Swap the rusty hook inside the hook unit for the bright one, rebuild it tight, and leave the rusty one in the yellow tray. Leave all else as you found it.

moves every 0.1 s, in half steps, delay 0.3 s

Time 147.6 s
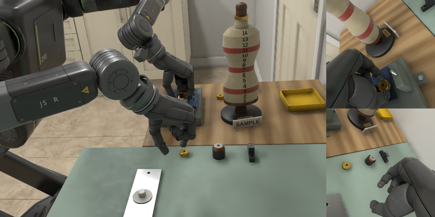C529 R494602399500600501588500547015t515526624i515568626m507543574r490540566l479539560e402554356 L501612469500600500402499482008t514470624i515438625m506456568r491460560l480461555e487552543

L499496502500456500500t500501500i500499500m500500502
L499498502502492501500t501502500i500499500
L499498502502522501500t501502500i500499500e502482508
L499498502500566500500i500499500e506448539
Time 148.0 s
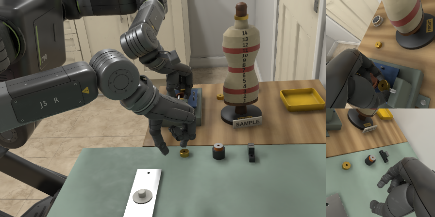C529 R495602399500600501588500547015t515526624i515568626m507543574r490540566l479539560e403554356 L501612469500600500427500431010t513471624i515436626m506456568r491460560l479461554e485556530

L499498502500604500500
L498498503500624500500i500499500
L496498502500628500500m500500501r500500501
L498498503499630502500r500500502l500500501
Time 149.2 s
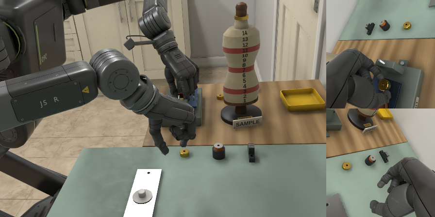C529 R495602399500600501588500547015t515526624i515568626m507543574r490540566l479539560e402554356 L501612469500600501445499584010t515471624i515436626m506456574r490460566l479461560e485546566

Lt501486495i503515495m500500497r500500497l501500497
L499498502500500500500i502514496m500500497
Lt501485496i502514496m500500497r500500497l501499497
Lt501485496m500500497r500500497
L499498502500498500500m500500497l500500498
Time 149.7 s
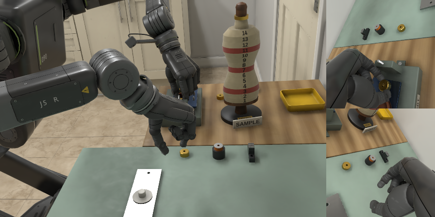C529 R495602399500600501589500547015t515526624i515568626m507543574r490540566l479539560e402554356 L501612469500600500448500586008t515470624i516438625m507456571r490460564l479461557e485546567

L499498502500492500500m500500497r500500497l500500498
L499498502500474500500
L498498503500440500500t500485496m500500497r500499497l500499498
L499498502500410500500
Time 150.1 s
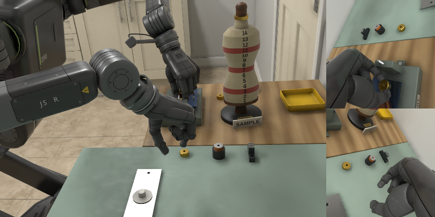C529 R495601399500600501588500547015t515526624i515568626m507543574r490540566l479539560e402554356 L501612469500600500447500585008t515470624i515438625m507456568r490460561l479460555e485546567

L499498502500386500500m500500497r500499498l500499498
L499498502500376500500
L499498502500372500500e506514388
L499498502501370498500t503485495m500499499r500499499l500499499
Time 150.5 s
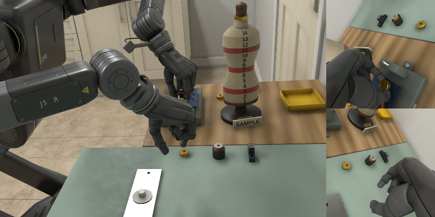C529 R494602399500600501589500547015t515526624i515568626m507543574r490540566l479539560e402554356 L501612469499600500413499549008t514470624i515438625m507456565r490459558l478459552e486548559

L499498502501370498500
L499498502501374498500t503488497i502511497
L498498503500404500500t501495499i501504499
L496498502502444501500t500501500i500499500m500501501r500501501l500501501
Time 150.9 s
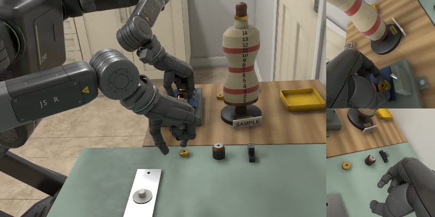C529 R495602399500600501588500547015t515526624i515568626m507543574r490540566l479539560e403554356 L501612469500600500405500469008t513470624i515438625m507455563r490458557l478458551e487552539

L498500503501484503500t500501500
L499500502500510500500t500502500i499499500
L499500502500554500500t501502500i500498500e508464533
L499498502500594500500t501503500i500497500e510446563
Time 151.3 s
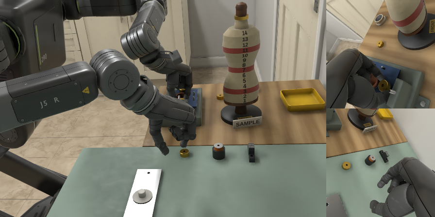C529 R495602399500600501588500547015t515526624i515568626m507543574r490540566l479539560e403554356 L501612469500600500428500431011t513471624i515436626m507456564r490459557l478459552e485557530

L498498503500620500500
L498498503499628502500t501501500m500500502r500500503l500500501
L498498503499628502500t501499500m500500506r500501504l500500503
L499496502500628500500t501499500l501502505
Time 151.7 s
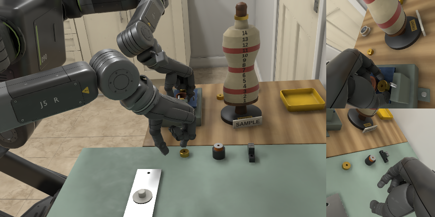C529 R495601399500600501588500547015t515526624i515568626m507543574r490540566l479539560e402554356 L501612469500600500403500474015t513474624i515434626m507456564r490459557l478459552e487549540

L499496502498620499500t501499500m499500504r500500505l501501503e491498598
L499498502498614499500m499500502
L499496502497594501500t501495500i500506500m499500505r500499504l501501503
L500496500497562501500m500500504
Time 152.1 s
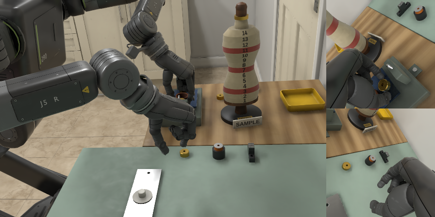C529 R495602399500600501588500547015t515526624i515568626m507543574r490540566l479539560e402554356 L501613469500600501415499553014t514474624i515433626m507456570r490460562l478460556e486549560

L500496500497528501500t500495500i500507500
L499498502499502502500t500498500i500504499e499496502
L499500502500470500500t500493498i501509497m500500499r500500499l500499499e503506488
L499500502500432500500t501487496i503514495m500500497r500500497l500500498
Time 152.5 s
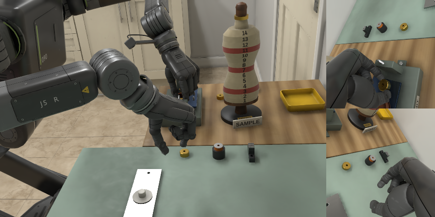C529 R495601399500600501588500547015t515526624i515568626m507543574r490540566l479539560e402554356 L501612469500600501447500585010t515471625i515437626m506456574r490459566l479461559e485548567

L499500502500398500500t501485495i503515495l501500497
L499496502500380500500m500500497r500500497l501500497
L499496502501374498500m500500497r500500497e510510393
L499496502501370498500m500500497l500500498
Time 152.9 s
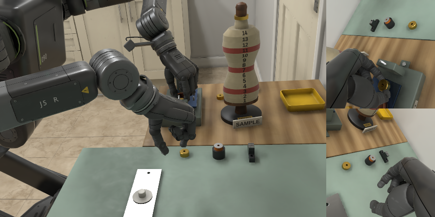C529 R494602399500600501589500547015t515526624i515568626m507543574r490540566l479539560e402554356 L501613469499600501420499560008t514470624i516438626m506456572r490459564l479461557e486550563

L499496502501370498500t503486496m500500497r499500497l500500498e497512380
L499496502501368498500e488500382
L497494501501380498500t503486496i501514495m500500497r500500497l500499498
L497492501501414498500e487502431
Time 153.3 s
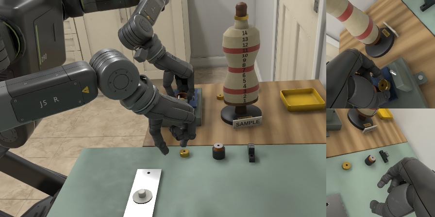C529 R495602399500600501588500547015t515526624i515568626m507543574r490540566l479539560e402554356 L501613469499600500401499483008t514470624i516438626m506456568r490460561l479461554e487553543

L497494501500452500500
L499494502m500500497r500499498l500499499
hold
hold
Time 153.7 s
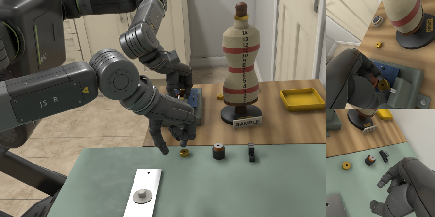C529 R495602399500600501588500547015t515526624i515568626m507543574r490540566l479539560e403554356 L501612469500600500428500431008t515470624i515438625m506456565r490460558l479460552e485553530

Lm500499499r499499499l500499499
hold
L499484502
L499464502
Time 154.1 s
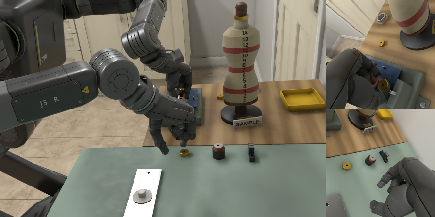C529 R495601399500600501588500547015t515526624i515568626m507543574r490540566l479539560e403554356 L501612469500600500429500429008t515470624i515438625m506456563r490459557l478459551e485553529

L499448497500506500500
L501444491500516500500
L503448483500528500500
L505456477500536500500
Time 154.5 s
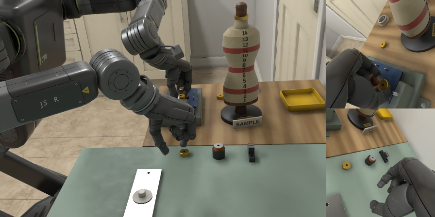C529 R495602399500600501588500547015t515526624i515568626m507543574r490540566l479539560e402554356 L501607469500600500428500430009t515470624i515438625m507455562r490458556l478458551e485550529

L506470475500540500500
L507482478500542500500e499476509
L505490480500542500500
L505494480500542500500
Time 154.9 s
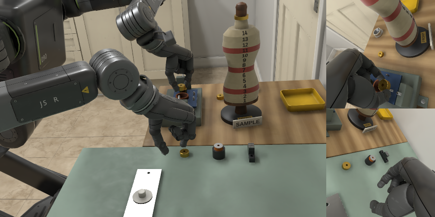C529 R495602399500600501589500547015t515526624i515568626m507543574r490540566l479539560e402554356 L502599465500600500415500447009t516470624i515438625m507455562r490458556l478458551e485545530

L505500477498544499500
L506504475498544499500
L504508474498544499500
L506512475500542500500
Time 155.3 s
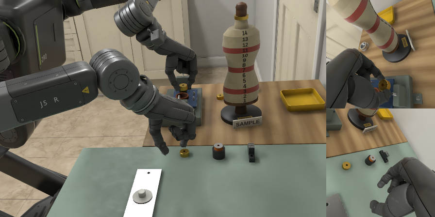C529 R495602399500600501588500547015t515526624i515568626m507543574r490540566l479539560e403554356 L504598460500600500404500472009t516470624i515438625m507455562r490458556l478458551e485543532

L506516475500542500500
L505518477500542500500e503508511
L505520477498542499500e503510514
L507522478498542499500e503512514
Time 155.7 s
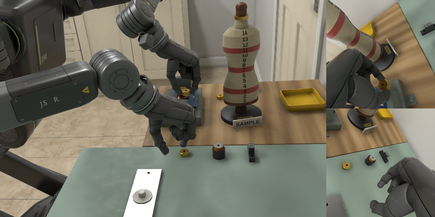C529 R495602399500600501588500547015t515526624i515568626m507543574r490540566l479539560e403554356 L505600455500600501400500500009t516470624i515438625m507455562r490458556l478458551e485544534

L507526478498544499500
L510524480500542500500
L510526480500542500500
L513526482499542502500
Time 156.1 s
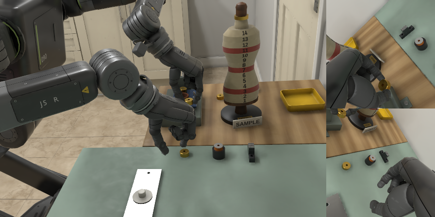C529 R495602399500600501589500547015t515526624i515568626m507543574r490540566l479539560e402554356 L506605450500600500404500528009t516470624i515438625m507455562r490458556l478458551e486547537

L515526483497544501500
L518526486498542499500
L518526486498542499500e501518506
L520526487500542500500
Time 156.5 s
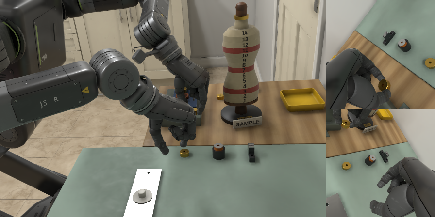C529 R495602399500600501588500547015t515526624i515568626m507543574r490540566l479539560e402554356 L509610447499600501415499553009t516470624i515438625m507455562r490458556l478458551e487551539

L521524489500544500500
L518524490498544499500
L514524492498532499500
L509526496498518499500
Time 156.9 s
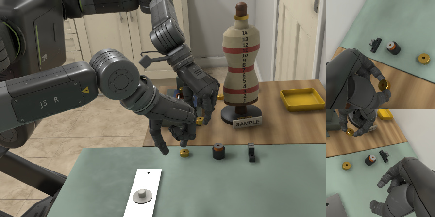C529 R495602399500600501588500547015t515526624i515568626m507543574r490540566l479539560e402554356 L513616444500600501433499575009t516470624i515438625m507455562r490458556l478458551e487555540

L504526498
L500524500500502500500t500487496i502513496r500499500
L499516502t500494499i501506499
L498508503t500501500i500499500r500501500
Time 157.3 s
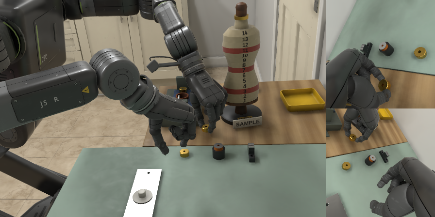C529 R495602399500600501588500547015t515526624i515568626m507543574r490540566l479539560e402554356 L515621442500600500446500584009t516470624i515438625m507455562r490458556l478458551e487560539

Lr500501500
L499498502t501502500i500499500
Lt501502500i500498500
Lt500504500i500496500
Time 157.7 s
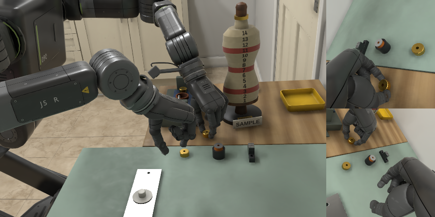C529 R495601399500600501588500547015t515526624i515568626m507543574r490540566l479539560e402554356 L515624442500600500446500584011t515472624i515436626m507455562r490458556l478458551e486561539

Lt500505500i500493500m500501505r500500503l500501504
Lt499503500i499493500m500501504r500501503l500501503
Li500494499m500500506r500501507l501502506
L498490503t500498500i500498499m500500506
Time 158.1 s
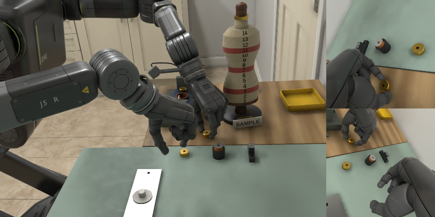C529 R495602399500600501588500547015t515526624i515568626m507543574r490540566l479539560e402554356 L516624442500600500446500584016t516475624i515433626m507455563r490459557l478459551e486561539

L496466507t500498500i500501500m500500506l501501504e502476504
L492436516500498500500i500503501m500501504r500500502
L485410535500496500500m500500502r500500502l500500502
R497496508 L478400555500494500500i500503500m500500502r500500502
